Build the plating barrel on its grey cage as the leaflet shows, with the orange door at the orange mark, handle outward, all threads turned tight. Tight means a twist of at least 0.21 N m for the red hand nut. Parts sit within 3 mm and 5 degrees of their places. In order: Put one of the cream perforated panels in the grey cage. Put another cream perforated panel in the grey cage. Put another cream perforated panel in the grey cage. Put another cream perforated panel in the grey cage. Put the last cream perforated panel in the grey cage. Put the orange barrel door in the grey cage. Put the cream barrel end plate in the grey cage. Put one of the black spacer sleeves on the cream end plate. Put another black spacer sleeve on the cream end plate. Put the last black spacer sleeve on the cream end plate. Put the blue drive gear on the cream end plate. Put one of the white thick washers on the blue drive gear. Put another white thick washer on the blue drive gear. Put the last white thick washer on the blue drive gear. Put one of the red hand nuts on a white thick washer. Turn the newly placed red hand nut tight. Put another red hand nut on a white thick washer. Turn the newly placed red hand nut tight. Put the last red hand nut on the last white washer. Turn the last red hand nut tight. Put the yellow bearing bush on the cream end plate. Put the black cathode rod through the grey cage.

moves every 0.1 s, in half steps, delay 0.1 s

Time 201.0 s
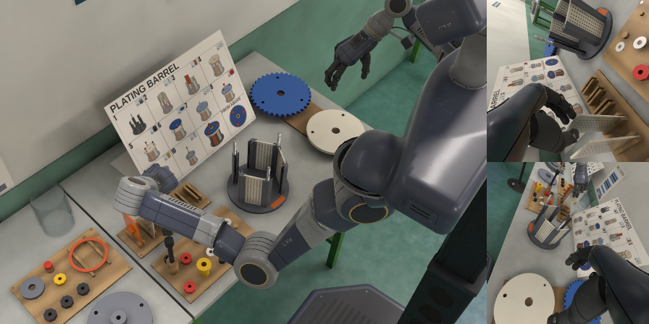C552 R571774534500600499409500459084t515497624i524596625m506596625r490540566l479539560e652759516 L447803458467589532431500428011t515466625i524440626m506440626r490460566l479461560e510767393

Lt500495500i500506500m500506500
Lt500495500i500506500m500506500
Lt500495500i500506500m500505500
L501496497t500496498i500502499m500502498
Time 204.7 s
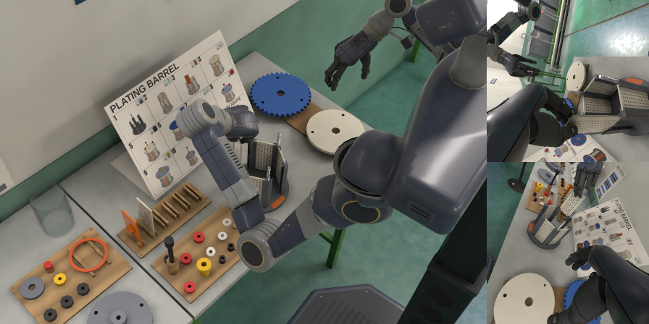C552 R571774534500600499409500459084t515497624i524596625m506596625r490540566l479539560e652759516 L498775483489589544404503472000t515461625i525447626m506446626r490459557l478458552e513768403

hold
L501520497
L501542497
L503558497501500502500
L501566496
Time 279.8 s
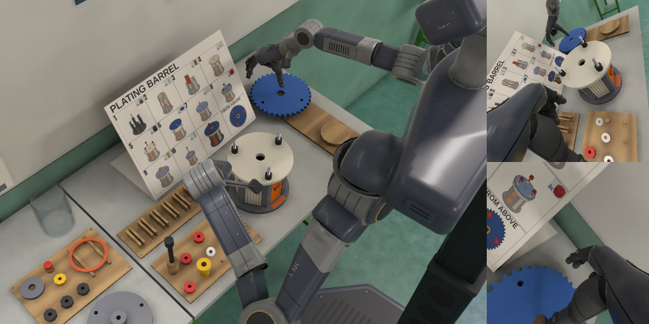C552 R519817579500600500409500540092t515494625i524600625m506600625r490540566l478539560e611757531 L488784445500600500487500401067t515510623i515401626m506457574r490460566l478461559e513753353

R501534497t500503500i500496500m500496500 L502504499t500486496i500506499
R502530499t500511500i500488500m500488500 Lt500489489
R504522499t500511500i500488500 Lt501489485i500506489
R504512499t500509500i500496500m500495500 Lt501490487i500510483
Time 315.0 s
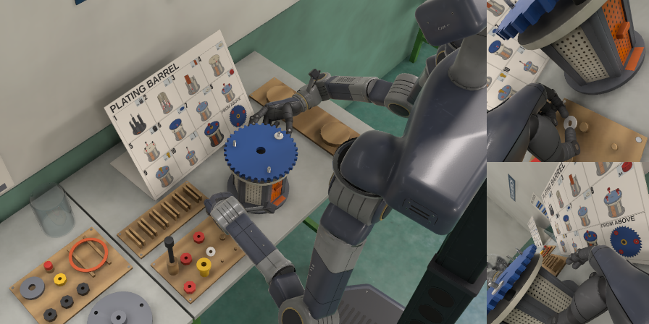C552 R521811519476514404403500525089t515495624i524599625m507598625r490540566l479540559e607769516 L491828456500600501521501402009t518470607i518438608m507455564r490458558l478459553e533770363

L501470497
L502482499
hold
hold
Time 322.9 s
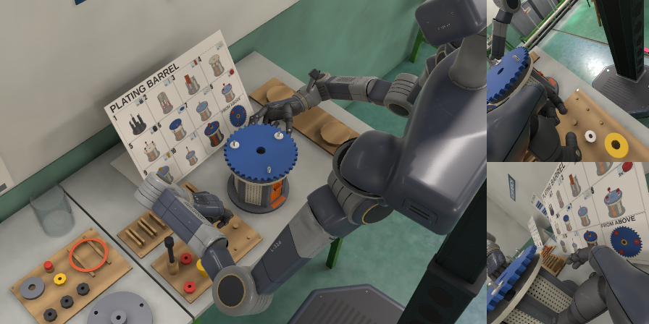C552 R521811519476514404403500525089t515495624i524599625m507598625r490540566l479540559e607769516 L482810435504600492411500454018t517477607i517430608m507456574r490460566l479461560e501753370

L503560501498526501500
L502538499498518501500
L502518499
L504504499501502502500
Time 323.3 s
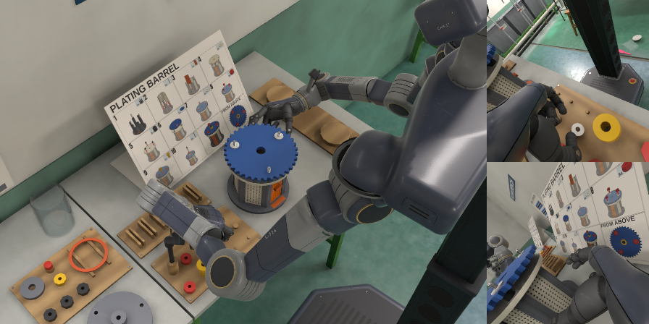C552 R520811519476514404403500525089t515495624i524599625m507598625r490540566l479540559e607769516 L482823434503599490404500473018t517477607i517430608m507456574r490460566l479461560e498753378

hold
L502498499500500500500
hold
hold
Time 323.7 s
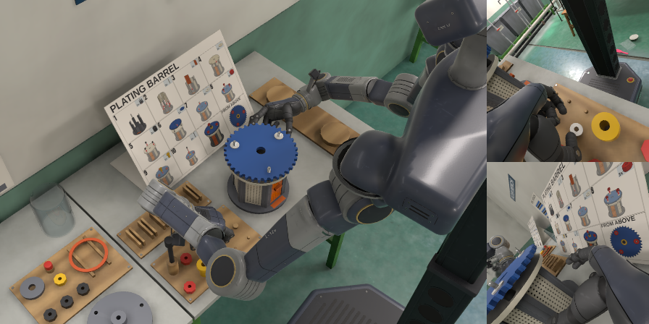C552 R521811519476514404403500525089t515495624i524599625m507598625r490540566l479540559e607769516 L482824434503599490404500474018t517477607i517430608m507456574r490460566l479461560e498754378

hold
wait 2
L503498501
hold
hold
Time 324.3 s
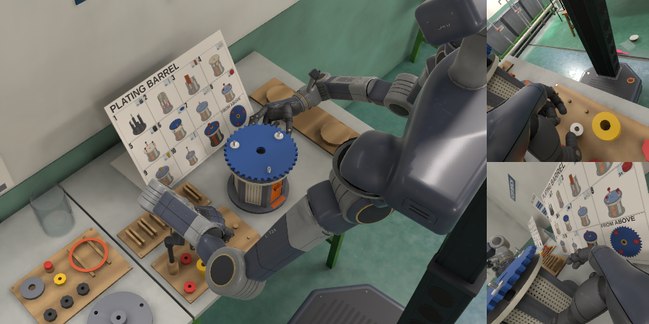C552 R521811519476514404403500525089t515495624i524599625m507598625r490540566l479540559e607769516 L482824434503599490404500474018t517477607i517430608m507456574r490460566l479461560e498754378

hold
L502514499
L501530497
L502532499
L502524499
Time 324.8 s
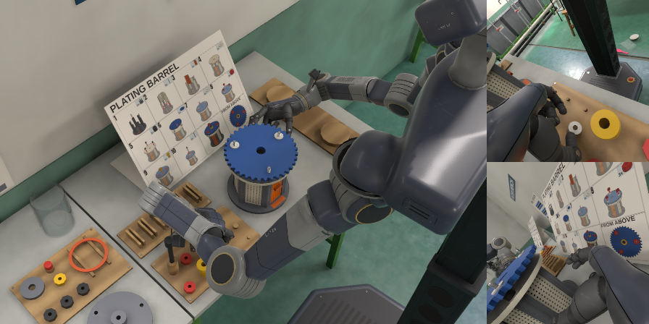C552 R521811519476514404403500525089t515495624i524599625m507598625r490540566l479540559e607769516 L482826435503599490404500474018t517477607i517430608m507456574r490460566l479461560e498754380

L502520499
L501518497
L501510497
L502502499
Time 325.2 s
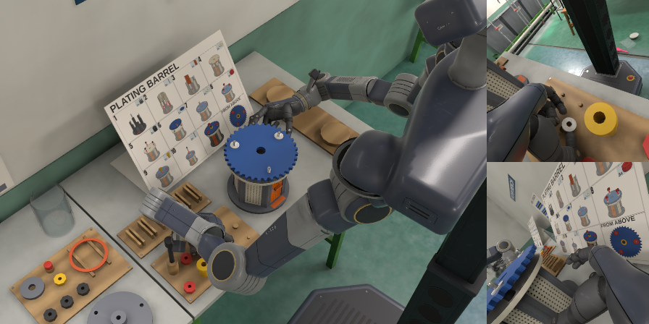C552 R521811519476514404403500525089t515495624i524599625m507598625r490540566l479540559e607769516 L482832434503599490404500474018t517477607i517430608m507456574r490460566l479461560e499756382

hold
hold
Lt501495500i501506500
hold
Li501506500
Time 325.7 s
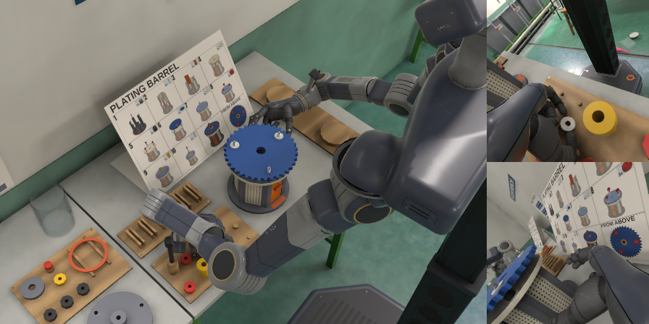C552 R521811519476514404403500524089t515495624i524599625m507598625r490540566l479540559e607769516 L482833434503599490404500474015t517474607i517433608m507456574r490460566l479461560e499756382

Lt500498500i500506500
Li500506500
Lt499502499i500501499
Lt500499498i501502497m500500498r500500498l500500498
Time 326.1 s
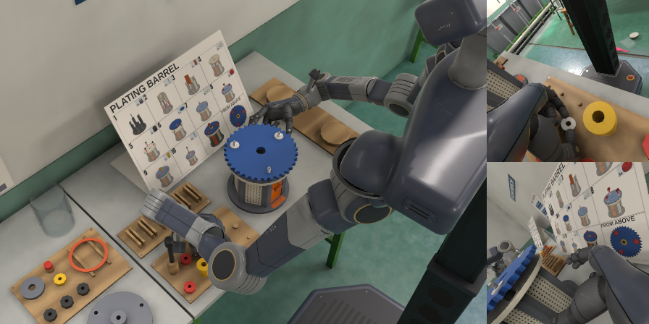C552 R521811519476514404403500524089t515495624i524599625m507598625r490540566l479540559e607769516 L482833434503599490404500474010t517472607i518438609m507456574r490460566l479461560e499756382

Lt500497498m500500497r500500497
Lt501496499i501504499m500500497l501500497
Lm500500497r500500497
Lm500500497r500500497l501500498
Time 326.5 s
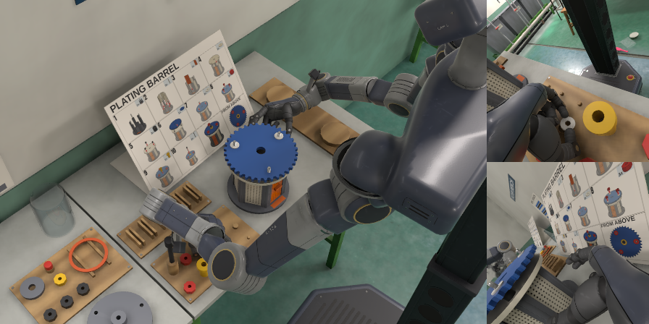C552 R520811519476514404403500525089t515495624i524599625m507598625r490540566l479540559e607769516 L482833434503599490404500474009t517471606i518438607m507456572r490460563l479461558e499756382

Li500505498m500500497l500500498
Lm500500497r500500497l500500498
L502494499t499499500m500500497l500500498
L502484499
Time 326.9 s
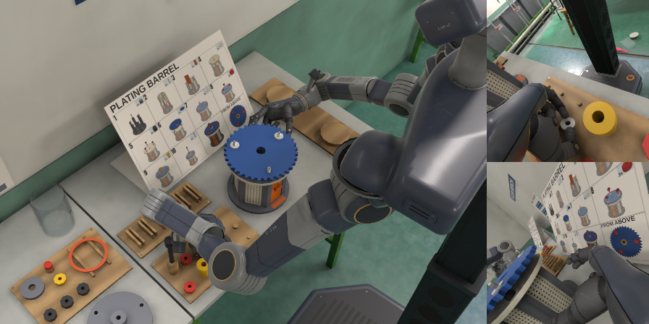C552 R521811519476514404403500524089t515495624i524599625m507598625r490540566l479540559e607769516 L482832434503599490404500474008t518470606i518439608m507456568r490460560l479460555e499756382

L502474499m500499498r500499498l500499498
L501468497
L501464497
L504460499m500500499r500498499l500499499e492486488
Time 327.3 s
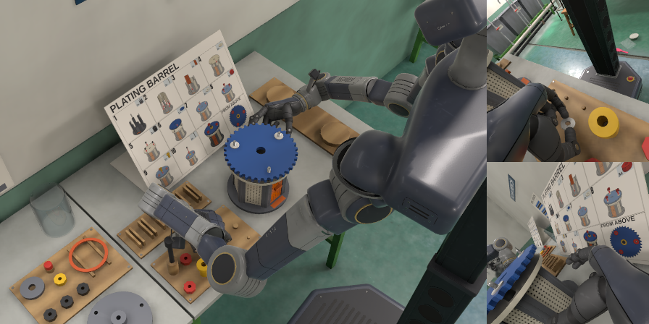C552 R521811519476514404403500524089t515495624i524599625m507598625r490540566l479540559e607769516 L482827434502599490404500474008t518470606i518438608m507455565r490459558l478460552e499755380

L504468499
L502484499
hold
L502498499
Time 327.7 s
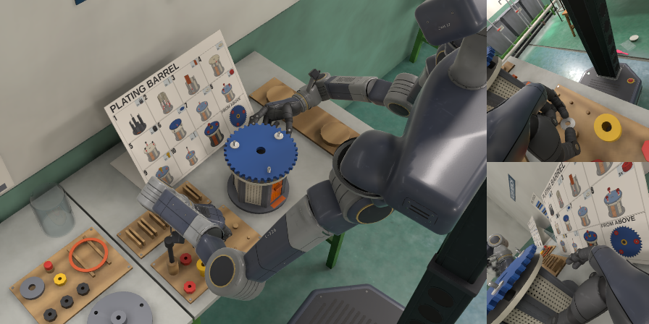C552 R521811519476514404403500524089t515495624i524599625m507598625r490540566l479540559e607769516 L482822434503599490404500474008t518470606i518438608m507455564r490457557l478459552e498753378

hold
L502488499499498498500
L502468499497496497500
L503442503492492496500
L506420506489486493500
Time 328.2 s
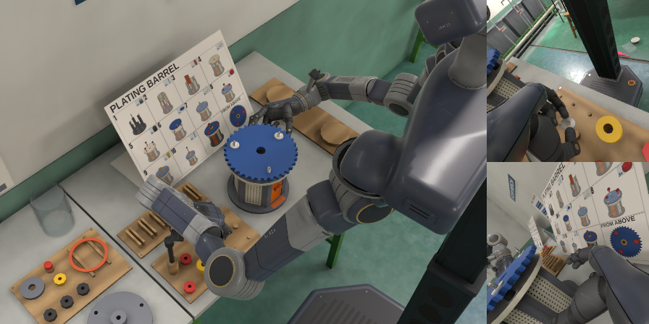C552 R520811519476514404403500524089t515495624i524599625m507598625r490540566l479540559e607769516 L482818435504599489404501472008t518470606i518438608m507455564r490457557l478459552e497752377

L516410518486482490500e480478504
L534412533485480486500e474470511
L547426547485480486500e474470517
L559444558485480486500e482486529
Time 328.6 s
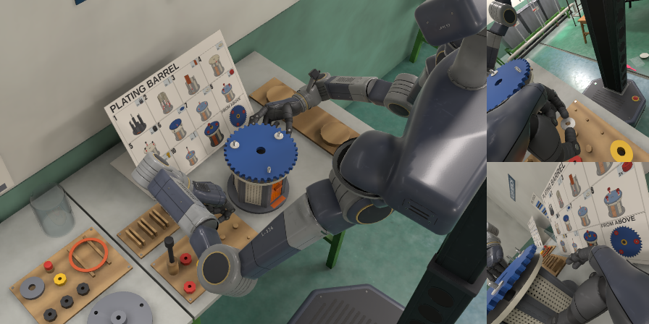C552 R521811519476514404403500525089t515495624i524599625m507598625r490540566l479540559e607769516 L486800438513597481408504460008t518470606i518438608m507455564r490457557l478459552e493748377

L568456566487480485500e492502539
L571464569489480485500e497508543
L571468569489482485500e500508544
L571470569489482485500e500508544
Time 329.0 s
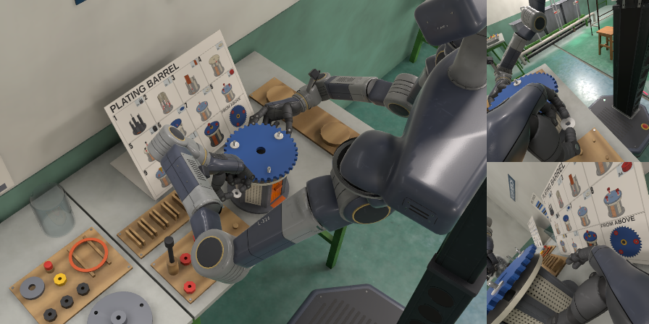C552 R521811519476514404403500525089t515495624i524599625m507598625r490540566l479540559e607769516 L498790450525593474415508448008t518470606i518438608m507455564r490457557l478459552e491746384

L568474566491480486500
L564482561491482486500
L549498547494484487500
L527520525495488491500
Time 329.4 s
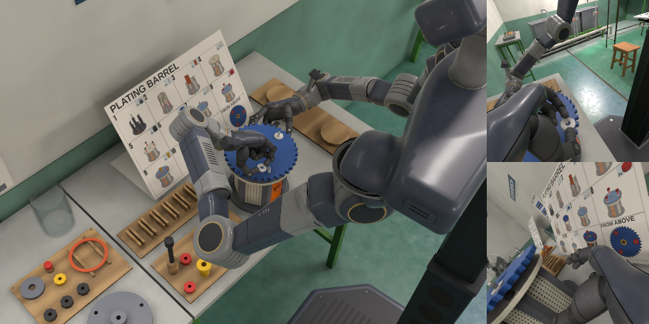C552 R521811519476514404403500525089t515495624i524599625m507598625r490540566l479540559e607769516 L515784467540587471425513435008t518470606i518438608m507455564r490457557l478459552e492749394

L509526508498494494500
L501514497
hold
hold
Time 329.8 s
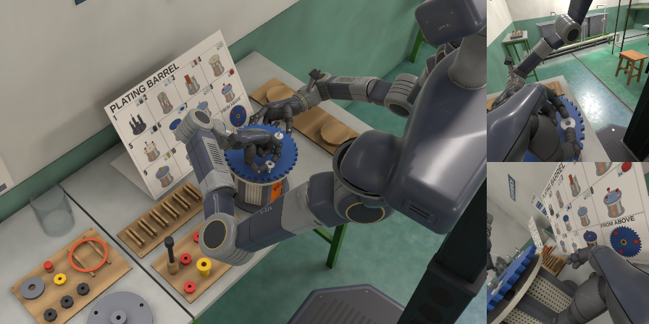C552 R521811519476514404403500525089t515495624i524599625m507598625r490540566l479540559e607769515 L518788471546584471429515431008t518470606i518438608m507455564r490457557l478459552e494752396

hold
L502506499498500501500
L501512497
L501512497497500499500
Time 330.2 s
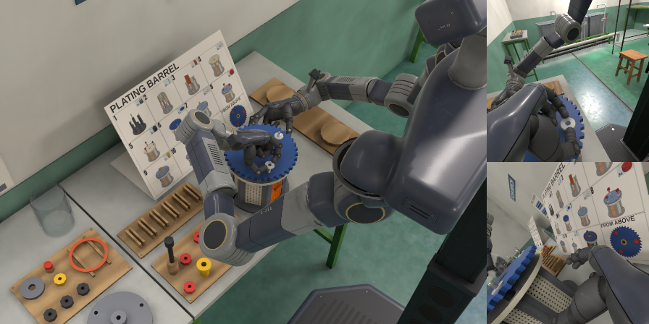C552 R521811519476514404403500525089t515495624i524599625m507598625r490540566l479540559e607769516 L518788471546584470429514431008t518470606i518438608m507455564r490457557l478459552e494752396

L499508498
L502506499
L502506499501500502500
L501504497e496494501
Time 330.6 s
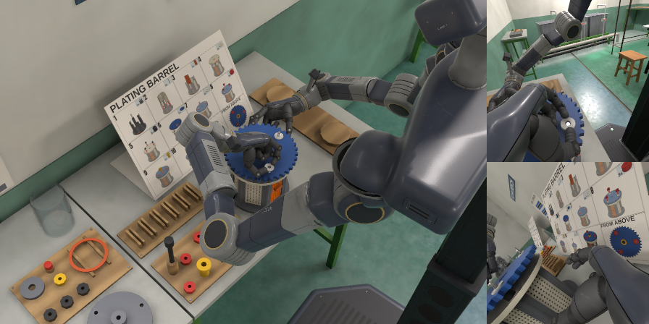C552 R521811519476514404403500525089t515495624i524599625m507598625r490540566l479540559e607769516 L518791471546583470430514430008t518470606i518438608m507455564r490457557l478459552e494752396

Li501506497
hold
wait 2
L502506499498500501500
L502512499
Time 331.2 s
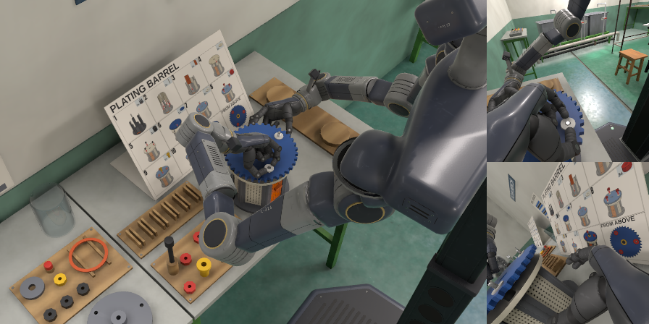C552 R521811519476514404403500524089t515495624i524599625m507598625r490540566l479540559e607769516 L518791470546584470429513430008t518470606i518439608m507455564r490457557l478459552e494752396

hold
L503502497
hold
hold
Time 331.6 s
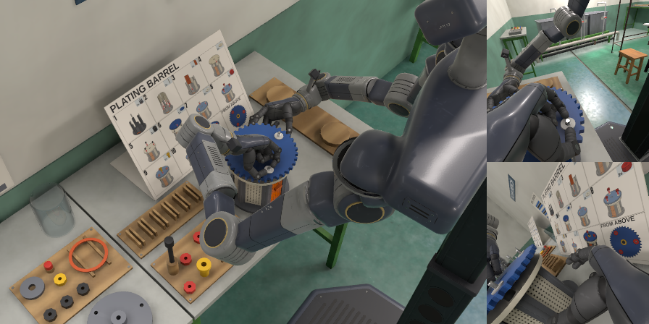C552 R521811519476514404403500525089t515495624i524599625m507598625r490540566l479540559e607769516 L518793471546583469429513430008t518470606i518439608m507455564r490457557l478459552e494752397

Lt499500500i501504498
Li500501499
Lt500501500i500499500
Lt500502500i500498500
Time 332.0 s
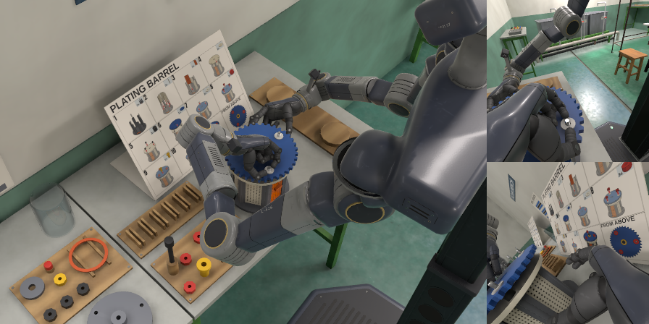C552 R521811519476514404403500525089t515495624i524599625m507598625r490540566l479540559e607769516 L518793470546583469429513430009t518470606i518439608m507455564r490457557l478459552e494752396

Lt500504501i499496500
Lt500505501i499495500
Lt499506501i499494500m500501504r500500503l500500502
Lt499505501m500501507r500500504l500500503
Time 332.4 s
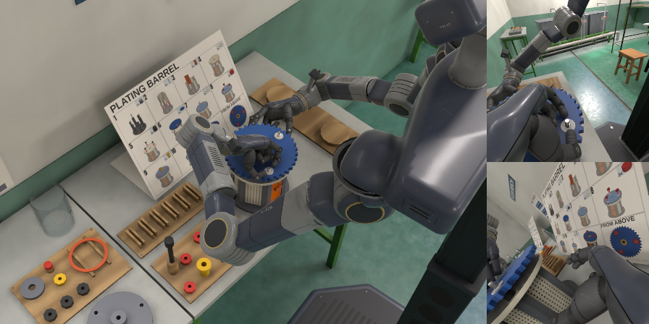C552 R521811519476514404403500524089t515495624i524599625m507598625r490540566l479540559e607769516 L518793470546583469429513430014t518474607i517435608m507455564r490457557l478459552e494752396

Lt499504499i500498499m500501507r500501503l500501503
Lt498503499m500500505r500501502l501503504
L499496498499500498500m499500503r500503504l501502504
L501478497r500502504l501501504
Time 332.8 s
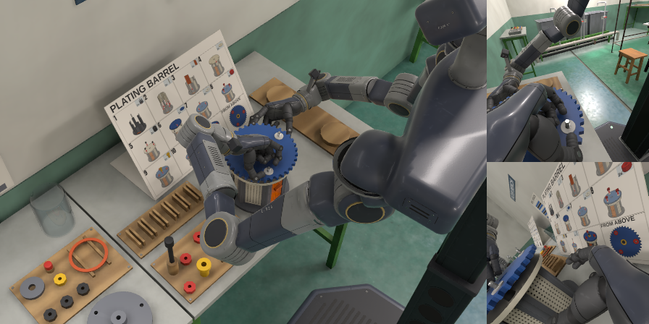C552 R521811519476514404403500525089t515495624i524599625m507598625r490540566l479540559e607769516 L518793470545583469429512430019t517478606i517431608m507457571r490458561l478459555e494752397

L502458499t500499500m500500501l500500502
L502450499t501497500m500500501r500500502l500500501
L501456497l500500501
L501474497
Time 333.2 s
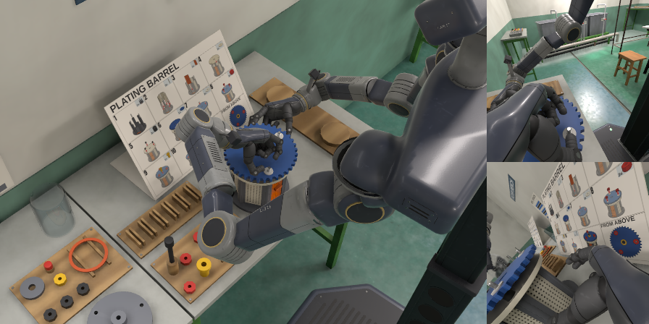C552 R521811519476514404403500524089t515495624i524599625m507598625r490540566l479540559e607769516 L518785471546583469430513430019t516478606i517431607m506457574r490460565l478461559e493750396

hold
hold
hold
hold
hold
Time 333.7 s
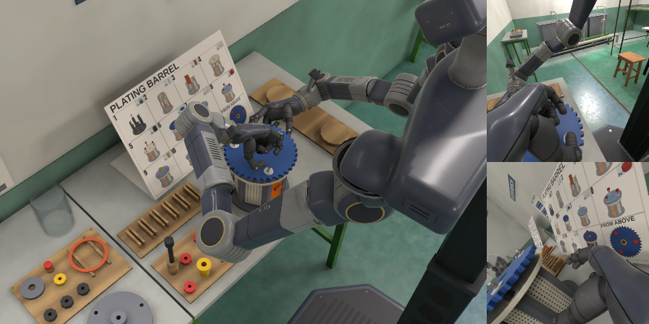C552 R521811519476514404403500525089t515495624i524599625m507598625r490540566l479540559e607769516 L518782470546583469430513430018t517476606i517431607m506457574r490460566l478461560e493750396

hold
L501500497
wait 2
Lt500500502i500499503m500500501
Lt501505509i500491511m500499512
Lt501517517i501478517m499490532
Lt501527516i504469513m499462547
Lt499528508i506477506m500441537
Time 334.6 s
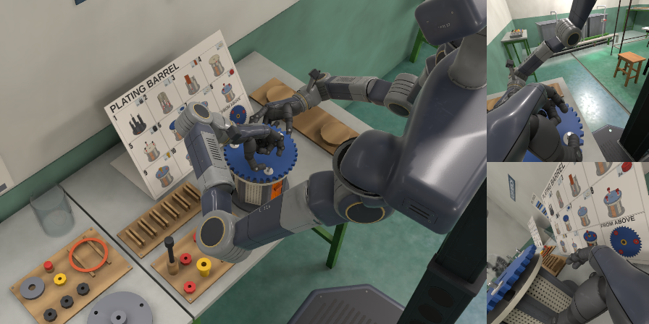C552 R521811519476514404403500524089t515495624i524599625m507598625r490540566l479540559e607769516 L518782470546583469430513430029t518482616i517420620m506456588r490460566l478461560e493750396

Lt498520501m501455519
Lt497510499i503495499m501474502
Lm501488499
hold
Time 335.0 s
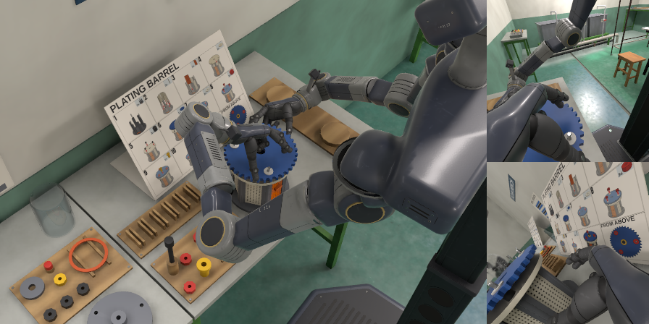C552 R521811519476514404403500525089t515495624i524599625m507598625r490540566l479540559e607769516 L518782470546583469430513430096t516511623i523397625m506401626r490460566l478461560e493750396

Rt500499500i500502499m500501500
Rt500491498i500510496m499506498r500500506l500499501 Lm500499500
Rt500481493i499521490m499517494r498508526l501498514
Rt501474486i498522487m498525487r496544547l497519540
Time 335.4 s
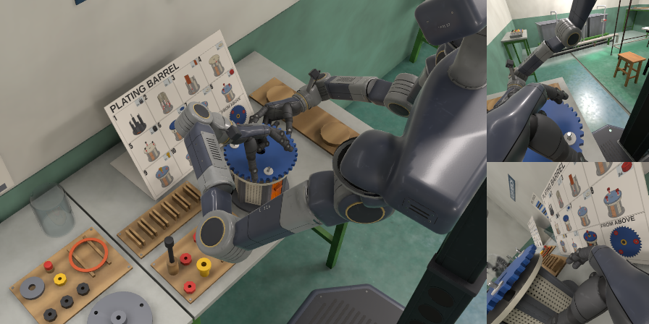C552 R521811519476514404403500525093t515493624i524602624m506600625r490540567l479539560e607769516 L518782470546583469430513430096t515512623i523394624m506394625r490460566l478461560e493750396

Rt500478485i498520486m498524486r496578536l492561540
Rt499487488i498513490r499576513l489582512
Rt499495494m499508495l493567484
Rm500503498l499528483
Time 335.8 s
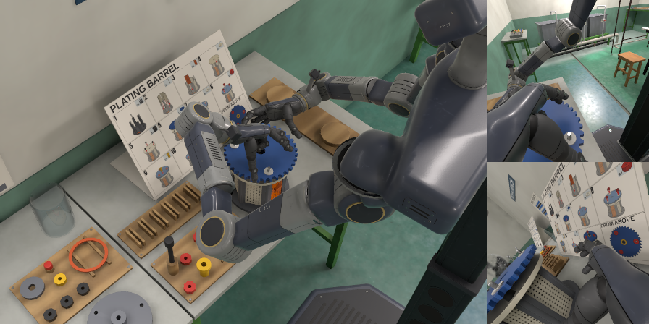C552 R521811519476514404403500524096t516467610i522625610m504626612r486596616l474575606e607769516 L518782470546583469430513430096t515512623i523394624m506394625r490460566l478461560e493750396

Rt500499499r500510495l501508492
R498498488t500506506i500491507m500491507r500496506l503494507 L494498494501498502500t500492501i500511501m500509500e494492494
R495496472t500512509i500488510m500487510r500492508 L480498484502492506500t500489501i500515501m500512500
R492496458t500511509i500488510m500488510r500488509l501491508 L464498474505484509500t500486501i500514501m500512500
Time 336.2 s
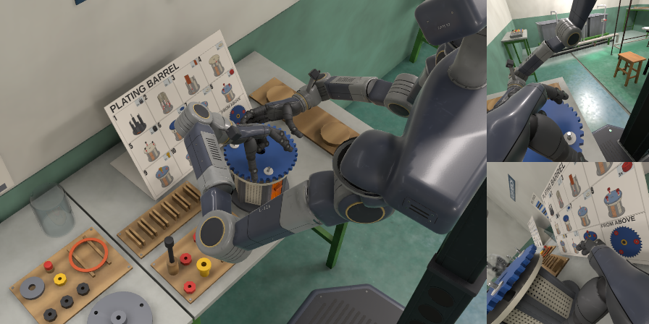C552 R520811518476514404403500525096t515465608i521628608m504629610r487627607l470621588e607769515 L518782470546583469430513430096t515510624i523397625m506395625r490460566l478461560e492749396

R488496451t500510506i500488508m500488508r500487508l500488509 L450498464508478510500t500488500i501511500m500512500
R488498451498500501500i500487508m500488507r500488507l500489508 L439498457508476512500t500488500i501512500m500512500
R490498451t500504502i500487507m500487505r500488505l500488507 L435500456507474515500t500487500i500511500m500512500e509498438
R491498454t500504502i500488505m500488503r500488502l500490505 L433498457505472515500t500487500i500511500m500512500
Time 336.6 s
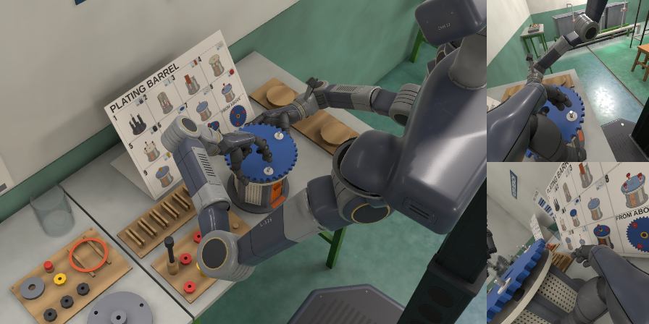C552 R518811510476514404403500524096t515477617i521614619m504614621r487613618l472607601e610773509 L509782465544587478439511422070t515496624i524413626m506410625r490460566l478461560e494750384

R491498461t500505503i500487502m500489501r500488500l500492504 L432498455505472515500t500490500i500505500m500510500
R495498472t500508505m500487501r500488500l500499501 L433500457503472516500t500497500i500505500m500505500
R499498485t500507504i500491500m500494500r500495500l500497501 L436500458503472516500t500498500i500502500m500503500
Rt500511503i500501500m500500501r500499500 L439506461503472516500i500503500e520498458
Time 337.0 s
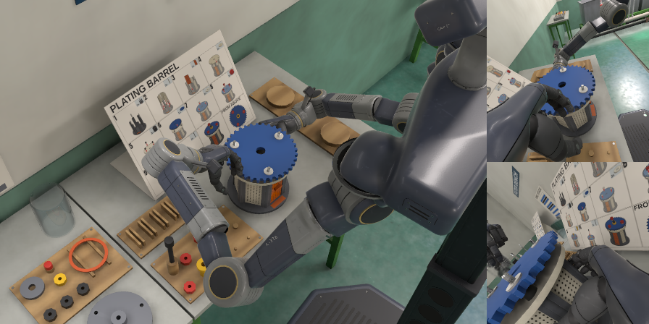C552 R516811501476514404403500524096t515483620i521598625m504599625r487597621l472595607e612775504 L493783455537592491455509411043t515482624i524424626m506424625r490460566l478461560e498750371

Rt500511502m500502500 L446512465501472516500t500492499i500505499m500505499r500499498l500499498
Rt500508501 L456522468499472517500t500498500i500501500m500501500r500499500l501500500
Rt500512503i500491501m500496500r500498501l499502500 L464536474499472517500t500501500i500499500r500500501
Rt501524504i500484501m500492500r500496501 L473548482499472517500t500503500i500497500l500500501
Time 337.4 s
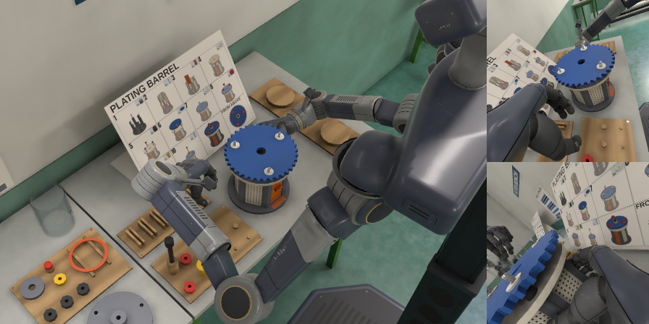C552 R516811500476513404403500524090t515493624i521598625m504597625r487596621l473589609e612775503 L479786447525597500477506403034t515477624i524429625m506428625r490460565l479461559e503752363

Rt501534503i500480501m500489500r500494501 L484560489499470517500t500502500m500499500
Ri500483501m500491499r500496500 L493570492497472518500e553534487
Rr500496500 L499576496497472516500e554534492
Rt501534502 L502578499497472516500
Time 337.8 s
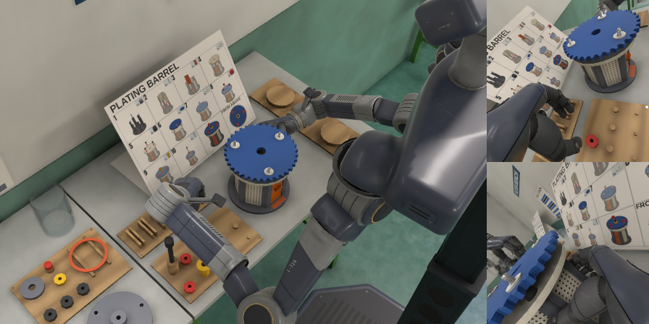C552 R516811500476514404403500524087t515493624i521595625m504595626r487595622l472591608e612775504 L474797444515599503496503400039t515480624i524426625m506427625r490460566l478461560e514759359

Ri500483501r500495501 L504576501496474514500
L504562501496480512500
L504544499497486509500
L504526499498490507500
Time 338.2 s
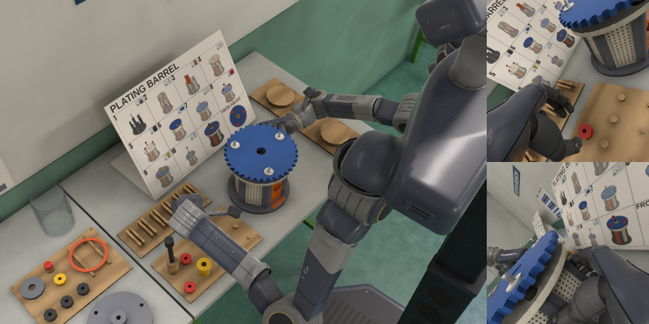C552 R516811500477514404403500524087t515493625i521595625m504595625r487595621l472591608e611775504 L473814444504600502516501401039t515480624i524426625m506426625r490460566l478461560e526766361

hold
L502500499
hold
hold
L502520499
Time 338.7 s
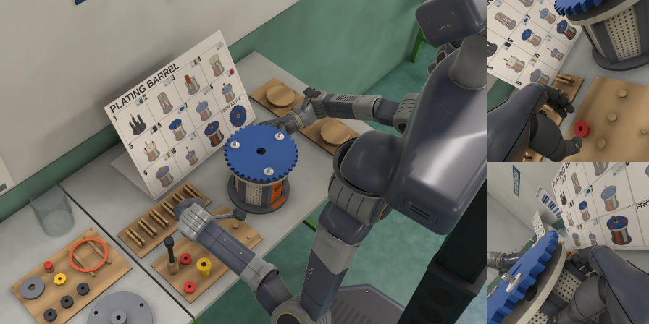C552 R516811500476514404403500524087t515493625i521595625m504595625r487595622l472591608e611775504 L473819444500600500521500402039t515480624i524426625m506426625r490460566l478461560e529768362

L502538499497502499500
L502542499
L500534500500500500500t500496500i500503500m500504500
L502520499t500488500i500511500m500512500e498500501
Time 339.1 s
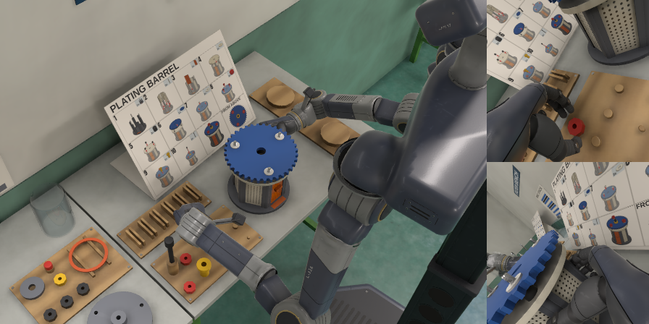C552 R516811500476514404403500524087t515493625i521595625m504595625r487595622l472591608e611775504 L473825444500600499521499402039t515480624i524426625m506426625r490460566l478461560e529769363

L502508499i500511500
Lm500507500
Lt501494498i499500499m500502498r500500499l501500499
Lt502482494i498505498m500507496r500500497l501500497
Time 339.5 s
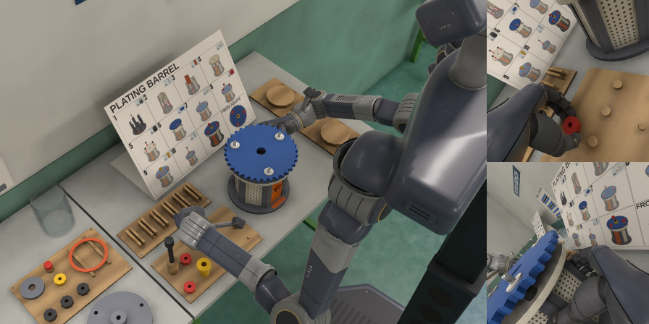C552 R516811500476514404403500524087t515493625i521595625m504595625r487595622l472591608e612775504 L473828444500600500521500402024t515474625i524435626m506434626r490460566l478461560e529769363

Lt503472489i498510496m499512494
L502496499t502474490i499512496r500500497
L504478499500498500500t501481494i499511497m500512496r500500497l500500498
L501456497500494500500t500483495i499510498m500512496l501500498
